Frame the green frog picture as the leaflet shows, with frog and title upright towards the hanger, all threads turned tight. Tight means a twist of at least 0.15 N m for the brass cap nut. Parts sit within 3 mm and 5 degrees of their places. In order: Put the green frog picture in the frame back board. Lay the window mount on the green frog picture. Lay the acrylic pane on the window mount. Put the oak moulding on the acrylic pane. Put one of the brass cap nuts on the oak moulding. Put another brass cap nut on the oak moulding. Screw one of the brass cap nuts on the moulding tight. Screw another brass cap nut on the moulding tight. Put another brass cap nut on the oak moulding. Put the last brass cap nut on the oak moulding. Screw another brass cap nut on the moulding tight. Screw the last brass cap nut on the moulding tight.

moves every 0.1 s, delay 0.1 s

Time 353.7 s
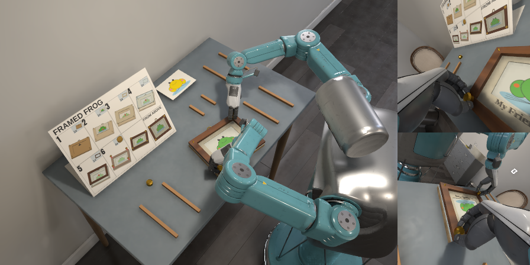C553 R535796494501600501457501410017t515530624i523562625m506562624e608739534 L519796429500600499600500508017t515468624i524435625m506437625e523721370

R500500500500543501500 L500500500500542500500e494492463
R500500500499541501500 L500500501500541499500t501490497m500504498
R500500500499539500500 L500500501500539499500t501491497
R500500500499538500500e510490501 L501500501501538500500i499505499e498500465
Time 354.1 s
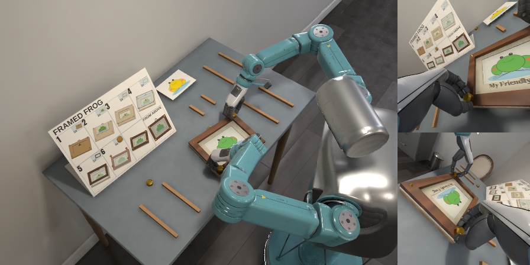C553 R535796494501600500413501450017t515530624i523562625m506562624e618736537 L519796429500600499586500450017t515469624i524435625m506437625e520719354

R500500500500537500500e505497501 L501500501501537500500
R500500500500537500500 L501499501500537499500t502488497i499505498m500505498
R499500501500538500500 L501500501499538499500i499506498
R500499501500539500500 L502500500499538499500t503487496m500506498e503493487
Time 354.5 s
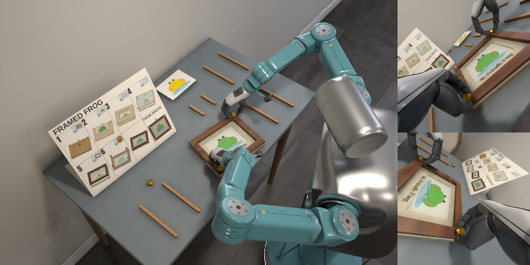C553 R535796494501600500400501503017t514530624i523562625m506562625e618735536 L519796429500600499546499411017t514468624i524436625m506437625e520719342

R500499501500537500500 L502500500500536499500e506485496
R499500500500532500500e476499493 L501500501501531500500
R499500500500529500500 L500499501501528500500e495518493
R500500500500530500500 L500499501500529500500e490540487
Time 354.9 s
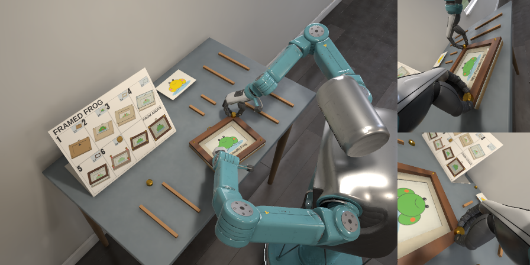C553 R535796494500600499410500544017t514530624i523562625m506562625e609734534 L519796429500600499507500400017t515469624i524436625m506438624e521719339

R500499500500533500500t503513497i499495499 L501499501500533500500e489553492
R500499500500535500500 L501499500500536500500
R499500500500539499500e463494480 L500500500500539499500t501487496m500503498
R499500500500542499500t503511497 L501500500500542500500
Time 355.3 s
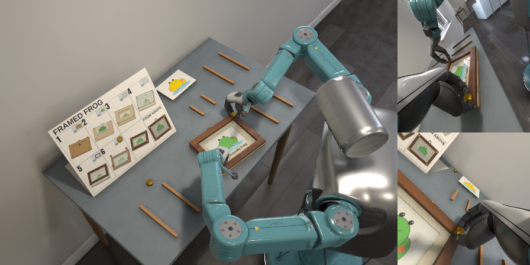C553 R535796494499600499452501588017t515530624i523563625m506563625e596732528 L519796430500600500449500414017t516469624i524435625m506438624e517737340

R500500499501543499500t503510497m500495498e466495477 L501499500500543500500
R500500499500541499500i500496498e470486475 L501499500499542500500
R500500499500536499500t502509498e476481476 L501499499500536500500t500487496i499507498m500505498
R500499499500528499500t502506499i500497499m500497499e483486481 L501499499500528500500t500491498i499505499m500504499
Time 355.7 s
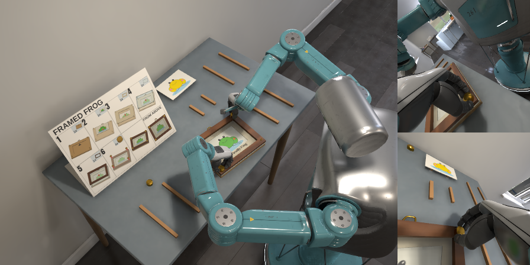C553 R535796494499600499501501600018t515530624i524563625m506563625e583728518 L519796430500600500413500451017t516468624i524435625m506437624e516743354

R500499499500516499500t500502500i499499501m500499500 L500498499500515500500t500497500i500502500m500501500
R501498500500503500500t500499500i499501501m500501500 L500498500499502501500t501501500i500499500m500499500
R501498500500488500500i499501500m500501500 L500499499499488501500t501502500i500499500
R500499500500475499500t500498500i500502500m500502500 L500499499500475500500t500502499i500498499m500498499
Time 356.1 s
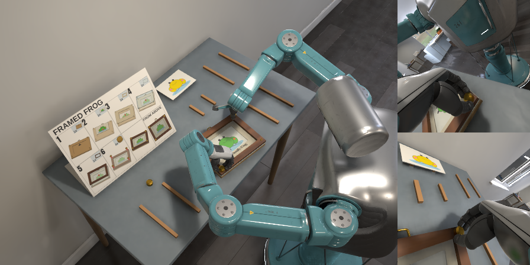C553 R535796494499600500507501600021t515528624i523564626m506564625e583726517 L519796430500600500410500456021t516470624i524433625m506436625e517743355

R500500499500466500500t500498500i500502500m500503500 L499499499500466500500t500502500i500498500m500498500
R500501500500460500500t500494500i500506500m500506500 L499500500500460500500t500505500i500495500m500495500e501490465
R500500500500458500500t500495500e531496522 L500500501501458500500t500506500m500495500
R501499500500459500500m500504500 L501500500501458500500m500496500
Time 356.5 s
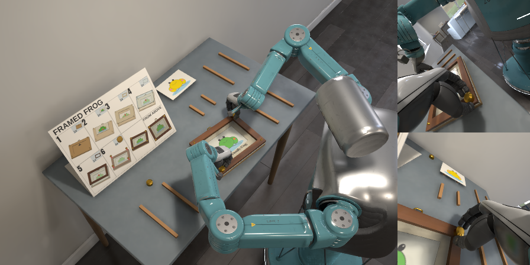C553 R535796494500600500445500584032t515523624i523570626m506570625e593725524 L519796429500600499455499411031t516476624i524429625m506430625e517739342

R501500500500461500500i501502500 L500500500501460500500i500500501e505473483
R500501500500464500500 L500500500500463500500i500501500
R500500501499466500500e530504514 L500499500500466500500t499501501i500501500m500499501e507464499
R500500501499468500500 L500500500501468500500e507466506
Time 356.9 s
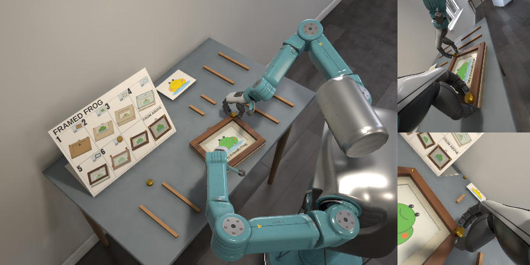C553 R535796494501600500413501549034t515523624i524571626m506571625e606726532 L519796429500600499501499400033t516477624i524429625m506429625e519725337

R500499500500469501500 L501500500500469500500
R500500500500467500500 L501500500500466500500
R500501500500464499500 L499500500501463500500
R500500501499463500500 L499499501501462500500e497502515
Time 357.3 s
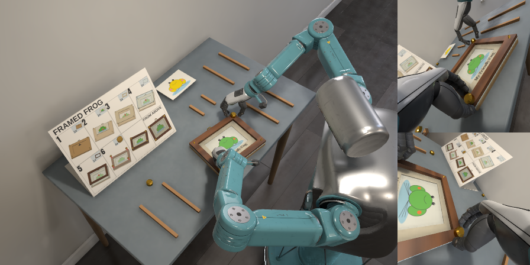C553 R535796494501600500400501493034t515523624i524571626m506571625e616728535 L519796429500600500555499417034t515478625i524429625m506428626e520721341

R500500501499464500500 L499499501501463500500
R500499501500465500500 L500499501500464500500
R499500500500464500500e498515502 L500500500500464500500e501497533
R499500500500464501500e494524502 L500500500500464501500
